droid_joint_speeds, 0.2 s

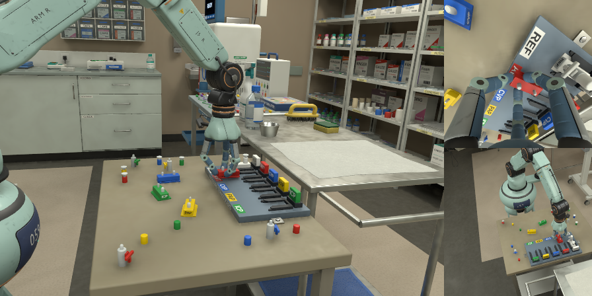R joints -15 38 92 -2 42 16, 519 143 39, 1 1 -100, 100 0 1, 22, tips 0 -18 146, 16 9 147, -17 10 146. Torso joints 291. Base. Camera 262 -757 374, 26 92 -28, 96 -26 4

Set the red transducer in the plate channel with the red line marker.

[0.00, 0.00, 0.00, 0.00, 0.00, 0.00, 0.96, 0.000, 0.000, 0.000, 0.000, 0.000, 0.000, 0.000, 0.000, 0.000, 0.000, 0.000, 0.000, 0.00]
